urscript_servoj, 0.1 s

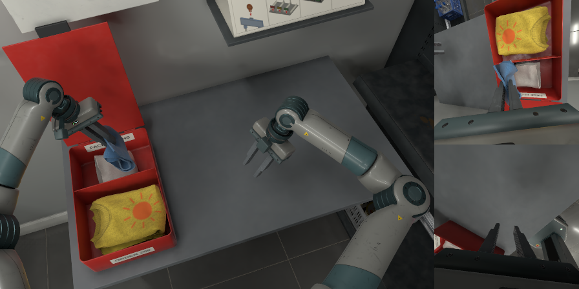R joints 82 62 -66 103 -75 91 109, 577 -329 146, 4 38 -93, -92 -35 -18, 40. L joints 100 17 -76 56 -77 97 -136, 748 63 248, -1 -32 -95, -1 95 -32, 10. Torso joints 553. Base. Camera 64 -109 1126, 54 -12 -83, -30 -95 -6
servoj([1.4309, 1.0901, -1.1553, 1.7955, -1.3020, 1.5840, 1.9090]) # right
rq_move(176) # right
servoj([1.7395, 0.2882, -1.3231, 0.9816, -1.3434, 1.6857, -2.3720]) # left
rq_move(235) # left
set_torso([0.553])
set_base([0.000, 0.000, 0.0000])

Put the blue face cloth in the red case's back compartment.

servoj([1.7178, 0.2447, -1.3294, 0.8710, -1.3640, 1.6590, -2.4523]) # left
rq_move(243) # left
set_base([0.000, 0.000, 0.0003])
